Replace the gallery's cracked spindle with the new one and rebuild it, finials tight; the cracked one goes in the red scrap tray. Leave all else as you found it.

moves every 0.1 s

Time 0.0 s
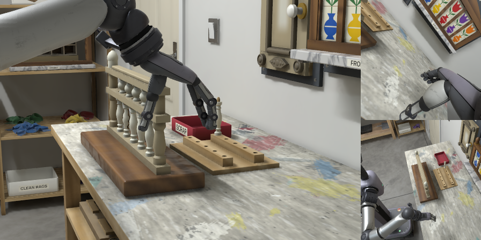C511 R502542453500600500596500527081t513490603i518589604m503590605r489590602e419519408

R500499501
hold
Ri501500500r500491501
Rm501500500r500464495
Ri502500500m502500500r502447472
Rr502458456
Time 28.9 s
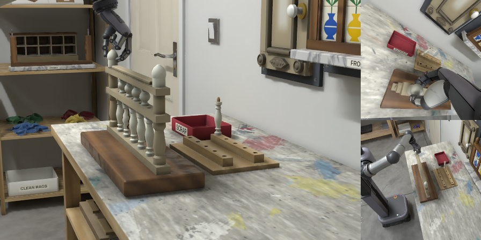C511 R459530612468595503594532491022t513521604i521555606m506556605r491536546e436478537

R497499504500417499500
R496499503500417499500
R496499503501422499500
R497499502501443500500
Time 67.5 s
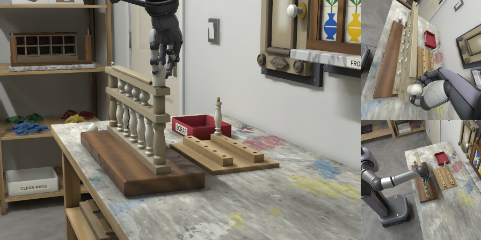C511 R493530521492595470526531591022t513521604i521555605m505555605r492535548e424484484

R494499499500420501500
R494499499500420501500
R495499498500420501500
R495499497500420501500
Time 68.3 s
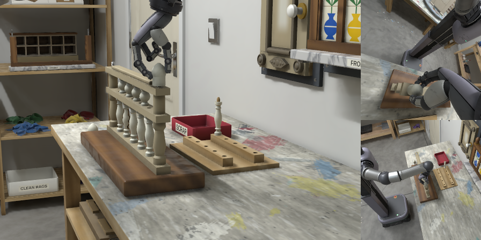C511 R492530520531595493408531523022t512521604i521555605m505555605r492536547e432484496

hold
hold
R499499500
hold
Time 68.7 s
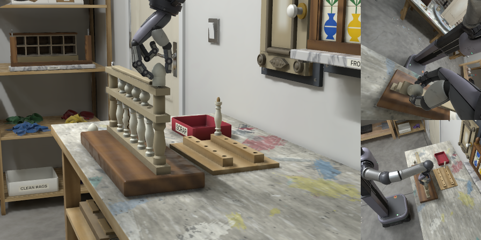C511 R492530520531595499405531504022t512521604i521555605m505555605r492536547e433485497

hold
R499499500499503500500t501511497i498493498m500492497r500501500
R499499500499506500500t500504499i499497499m500497499r500501500
R499499501500516500500t500499500i500501500m500501500r500499500
R499499502500528500500t500498500i500502500m500502500r500499500
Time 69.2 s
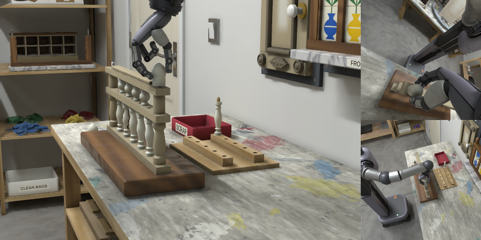C511 R492530520531595498405531507023t511520604i520555605m505556605r492536547e433485497

R500499503500547500500t501497500i500503500m500503500
R500499504500563500500t501496500i500504500m500504500
R501499504500574501500t501496500i500507500m500507500r500499504
R501499503500579501500t501498500i500505500m500505500e488501478
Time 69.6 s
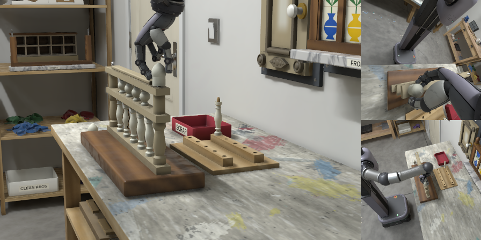C511 R492530520524595480426531560033t512516604i521561605m505561605r492535548e431484494

R502499502500581501500r500499505
R502499502500582500500r500500505
R502499502501583500500r500500504
R502499501501583500500e479497475
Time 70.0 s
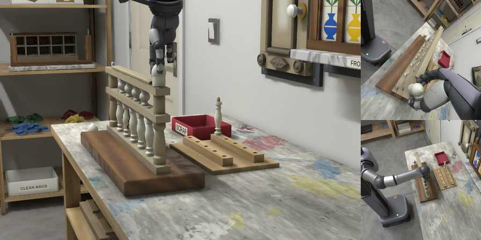C511 R492530520500595468500532595036t513515604i520563605m505564605r492534554e426484486

R502499500501582500500
R502499500501582500500
R502499499501582499500e485492488
R501498499501582499500
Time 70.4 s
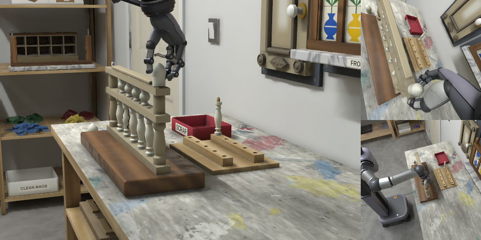C511 R492530520475595480574532559036t513515604i520563605m505564605r492534555e421481481

R500499498500582499500
R500499497500582499500e498483508
R499499497500583499500
R499499497500583499500
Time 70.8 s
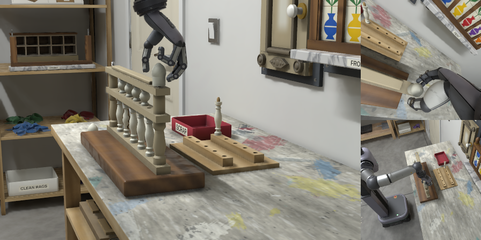C511 R492530520469595507593532480036t513515604i520563605m505564605r492534555e419476482

R498498498500583499500e509481525
R497498498499583499500
R496499499499583499500e514489529
R496499499499582500500
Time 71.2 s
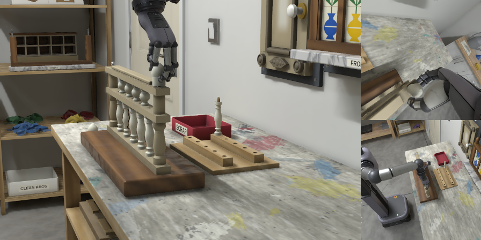C511 R492530520486595528542531415036t513515604i520563605m505564605r492534555e422471490

R495499500499582500500
R495499501499578500500e515499527
R496499502499557500500
R497499502499533500500
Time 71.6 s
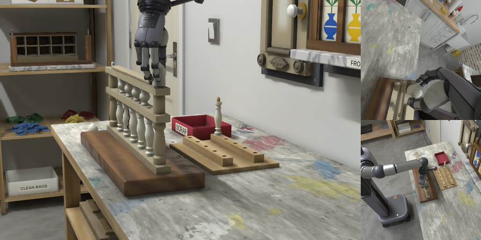C511 R492530520511595529465531412036t513515604i520563605m505564605r492534555e427470499

hold
R499499500
hold
hold
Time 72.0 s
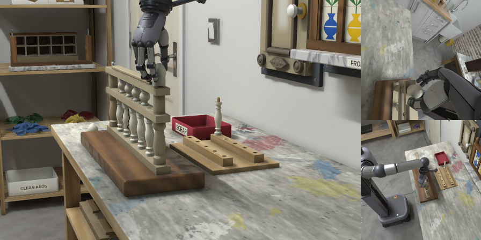C511 R492530520514595527454530416036t513515604i520563605m505564605r492534555e427470500

Rt500504500i499496500m500496500
R499499500500499499500t500505500i499495500m500495500
R499499500500498499500i500495500m500495500
R499499500500497499500t500504500i500495500m500495500
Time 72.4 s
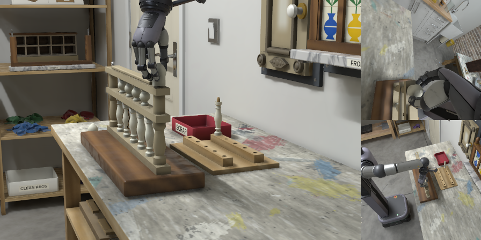C511 R492530520515595527455531416028t513518604i520558605m505559605r492534555e427470500

R499499500500496500500t500499500i500495500m500495500
R499499500500495500500t500498500i500495500m500495500
R499499500500492500500i500495500m500495500
R500499501500487500500t500502500i500499500m500499500
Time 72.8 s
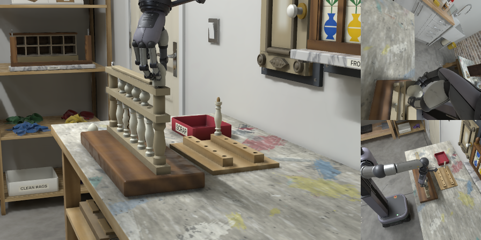C511 R492530519513595528461531413025t513516604i520554606m505554606r492534555e427470499

R500499501500478500500t500509499i499497499m500497498r500500499
R501499501500466500500t501515497i499494498m500495497r500500497e494501488
R502499501500450500500t501517496i499491497m500492496
R502498501500436500500
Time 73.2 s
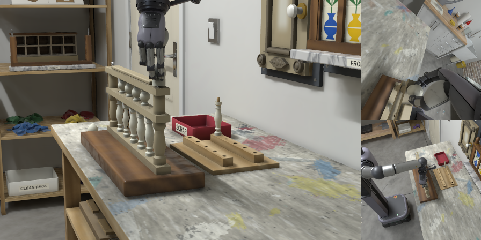C511 R492530519501595531497531405022t513519604i520554605m505554605r492534553e425470496

R502498501500427500500t500517496i499490497m500491497r500500498e486507472
R502498502500422500500r500500498
R502498503500421500500i498491497r500500498
R501498504500420499500e489518471
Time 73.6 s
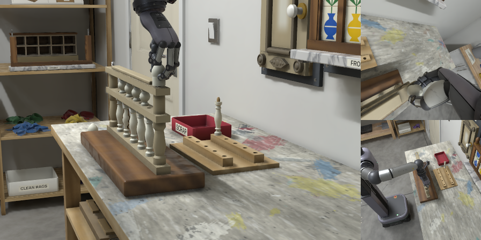C511 R493530520477595522568531434022t513519604i520553605m505554605r492534550e421472488

R500498505500420499500r500500498e492521474
R499498505500420499500e494522478
R498499504500420500500e498521485
R497499504500420500500r500501498e502519491
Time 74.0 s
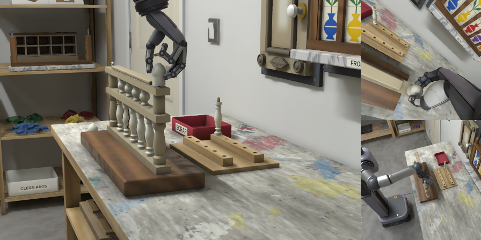C511 R493530520469595496595531510022t514520604i520554605m505554605r492534549e419478481

R496499503500420500500e506516497
R495499503501421500500e510514503
R495499502501421500500e514511509
R495499501501420501500e516508515
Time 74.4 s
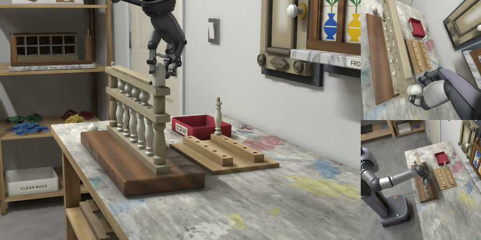C511 R493529521483595474554531578022t514520604i520554605m505555605r492535547e422483481

R494499501501420501500e518506519
R494499500500420501500e520505523
R494499499500420501500
R495499498500420501500
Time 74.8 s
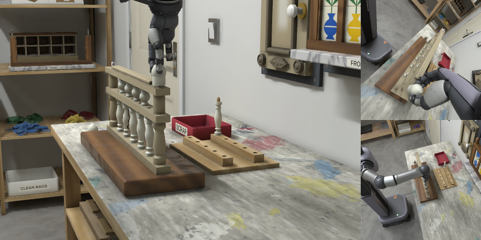C511 R492529521505595469485532594022t514521604i520555605m505555606r492535547e427484487

R495499497500420501500t499515496i498489497r500501500
R496499497500420501500
R497499496500420501500
R498499496500424501500e509501515
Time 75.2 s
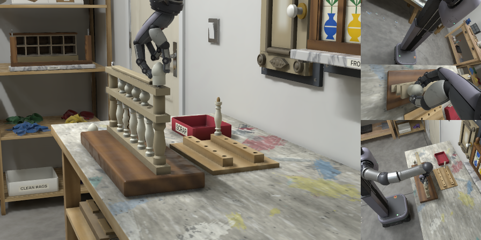C511 R492529520529595487414532540022t512521604i520554606m505555606r492536547e431484495

R499497497499444501500
R499495499499467501500
hold
hold
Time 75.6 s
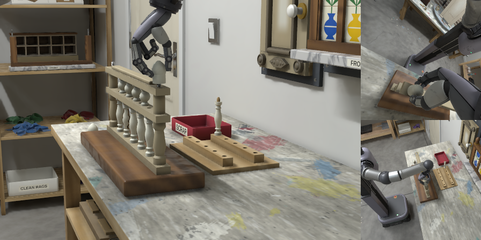C511 R492528520531595499405531504021t511521604i520554606m505555606r492536547e433484497

hold
R499498501
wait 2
R499489500500501500500t502514496i499490497
R499480498500504500500t502513496
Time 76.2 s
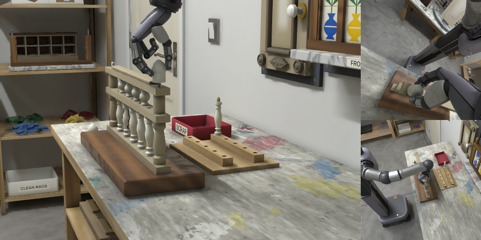C511 R492528520531595498405531504021t511520604i520554606m505555606r492536547e433484497

R499479488500518500500t503513497i499491497m500491497
R498485477500534500500m500492497
R497493467500548500500i499493498m500493497
R497499462500554500500
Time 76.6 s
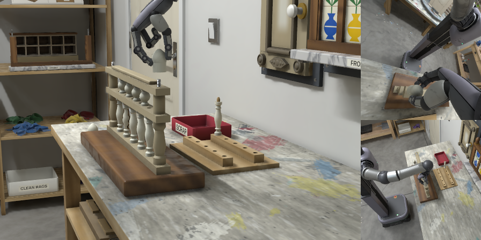C511 R492523514529595490410531531022t513519604i520553605m505554605r492536547e431482495

R497502461500556500500t501514497m500494498
R498505463500557500500
R498510467500557500500e484512471
R499517471500557500500
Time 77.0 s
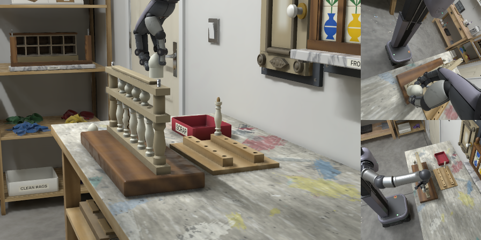C511 R491524501518595475444531577022t512519604i521553605m505554606r492536547e427484487

R500527478500557500500
R500537484500557500500
R501546492500557500500
R501552497500558500500
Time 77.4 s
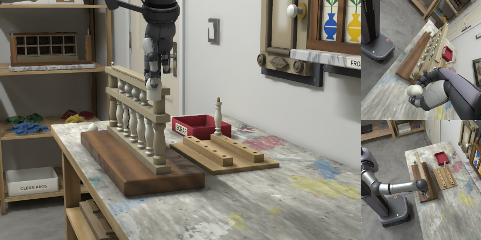C511 R491535495500595469500531595022t512519604i521553605m505554606r492536547e421489478

R501556499500558500500
R501558500500558500500
R501558500501557499500
R501558500501555499500e491516490
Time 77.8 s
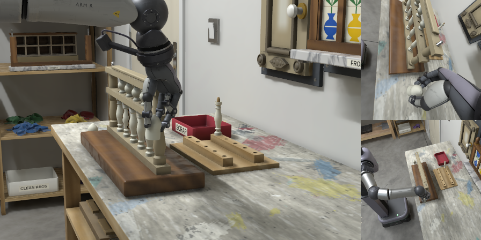C511 R491553494481595474556532576022t512519604i521553605m505554606r492536547e417495472

R501558500501548499500t502513497e497515495
R500557500501538499500
R500554500500524499500
R499548501
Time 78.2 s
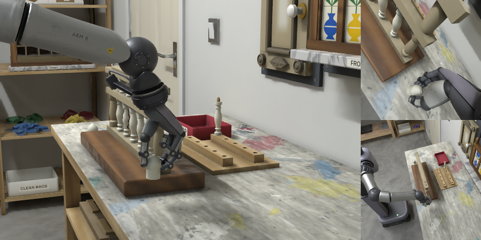C511 R491571494472595486584531544022t513519604i521553605m505554606r492536547e416499471

R499535501
R499523501
R499514501
R499510500
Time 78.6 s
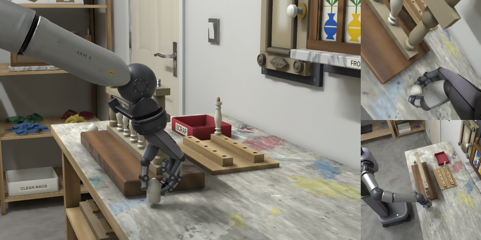C511 R491581494472595487586531540022t513519604i521553605m505554606r492536547e419500473

hold
hold
hold
hold
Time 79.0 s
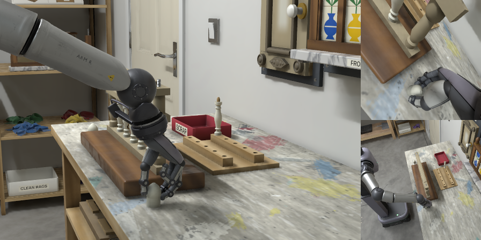C511 R491583494472595487586531540022t513519604i521553605m505554606r492536547e419501474

Rt502510498i499495498m500495498
Rt501503499i499498499m500498499
Rt500499500i500501500m500501500
Rt499498500i500502500m500502500
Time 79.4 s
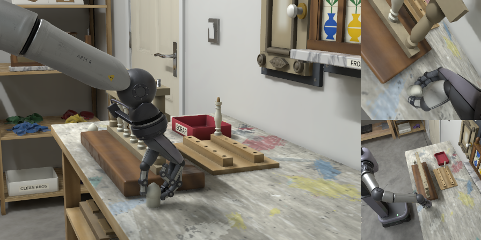C511 R491583494472595487586531541025t513517604i521554605m505555606r492536547e419501474

Rt500497500i500503500m500504500
Rt500496500i500504500m500504500
Rt500494500i500510500m500509500r500499504
Rt500498500i500508500r500498505
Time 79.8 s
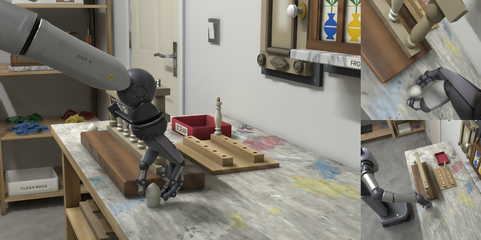C511 R491583494472595487586531541037t513513604i521562605m505562606r492535549e419501474

Rr500498506
Ri499502500r500499504
Rr500500503
hold
R499496501
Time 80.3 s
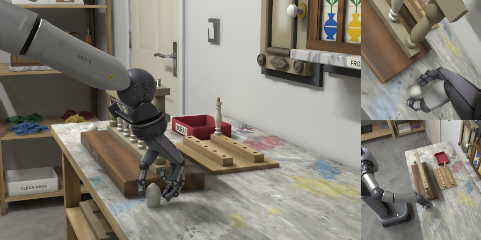C511 R491583494472595487586531541039t513513604i520565605m505565606r492534555e419501474

R499482501
R498466502
R493450504501501499500
R488441507501501498500
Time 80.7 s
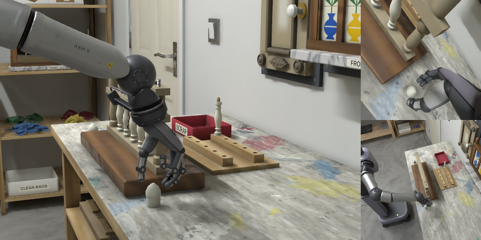C511 R491575495473595487586530540039t513513604i520565605m505565606r492534555e417499471

R482436510502501496500
R479433511502502495500
R478432512502502495500
R478432513502502495500
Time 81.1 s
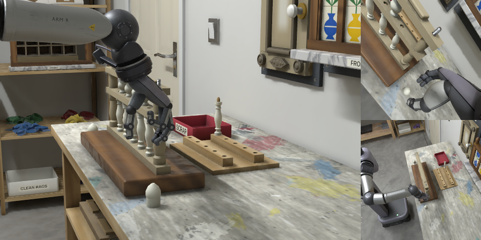C511 R485554498477597490588525540039t513513604i520565605m505565606r492534555e407502464

R478432514502501495500
R478434517502502495500
R479438526502502494500
R481446536502502494500
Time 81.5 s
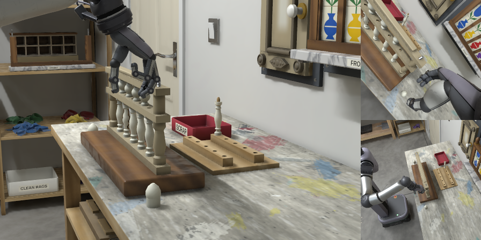C511 R479534503483598493590519538039t513513604i520565605m505565606r492534555e402505462

R485459550502502494500
R489473560502502494500
R494488567503501495500
R497499570503501495500e522470517
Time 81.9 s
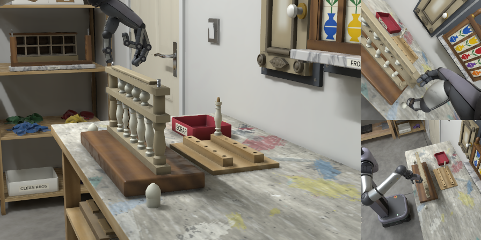C511 R475523517489599495592512537039t513513604i520565605m505565606r492534555e406498464

R500506571503501495500
R500509572502501495500
R501509573502501495500
R500509573503501495500
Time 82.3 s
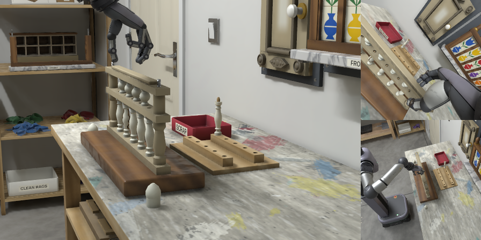C511 R475525542495600497593506536039t513513604i520565605m505565606r492534555e414487472

R500509572503501495500
R500509568503501496500e529475544
R500507550502501497500
R499504529
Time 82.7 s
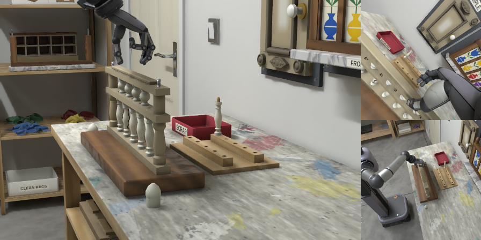C511 R476528563499600499594501535039t513513604i520565605m505565606r492534555e423478486

hold
hold
R499499501
hold
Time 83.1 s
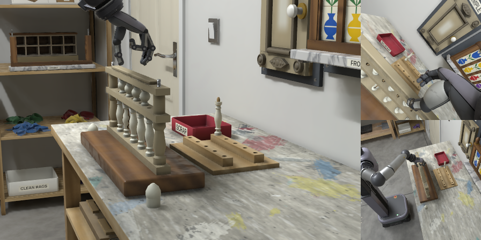C511 R475528566500600500594500534039t513513604i520565605m505565606r492534555e424477488

R500501502
R500509501
R500518501
R499524501
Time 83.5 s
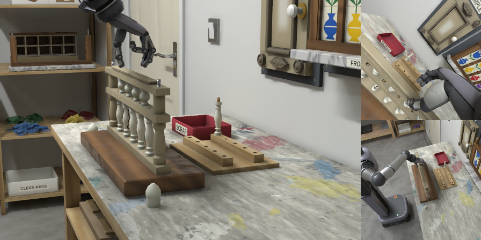C511 R476531566500600500594500534039t513513604i520565605m505565606r492534555e425478488

R499524501
R499517501
hold
hold
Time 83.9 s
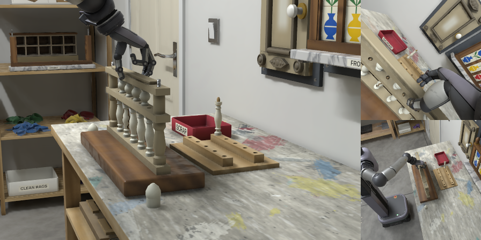C511 R476537566500600500594500534039t513513604i520565605m505565606r492534555e426479488

hold
hold
R500500501t500504500i500496500m500495500
Rt500505500i500495500m500494500
Rt500505500i500495500m500494500
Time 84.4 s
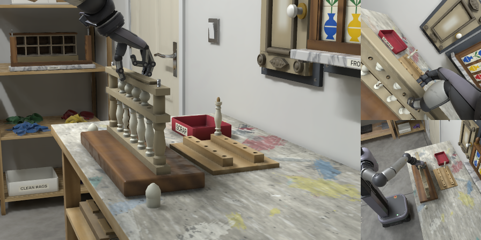C511 R476537566500600500594500534033t513516604i520562605m505561606r492534555e426479488

Rt500504500i500495500m500494500
Rt499504500i500495500m500494500
Rt499499500i500495500m500499499
Rt500501500i500499500m500498499
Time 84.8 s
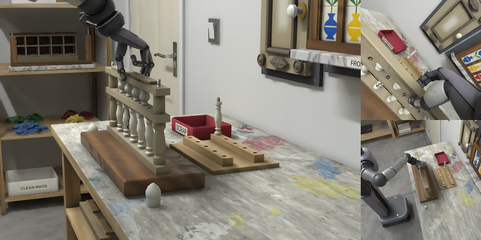C511 R476537566500600500594500534028t513517605i520557606m505557606r492534555e426479488

Rt501511498i500497499m500495498
Rt502520495i499493498m500491497r500500497
Rt502525493i499490497m500488496
Rt502523493r500497500
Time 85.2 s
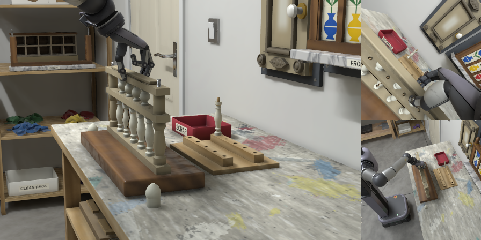C511 R476537566500600500594500534025t513519604i520557605m506557605r492534553e426479488

Rr500498501
Ri499490497r500498501
Rm499488495r500498502
hold
Rr500498502
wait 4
R499498501
R499496501
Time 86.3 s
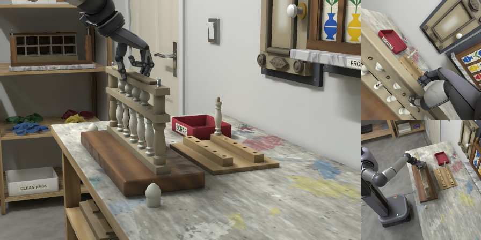C511 R476537566500600500594500534024t513519605i520556605m506556605r492529556e426479488

R499493501
R499489501
R499485501
R498481501
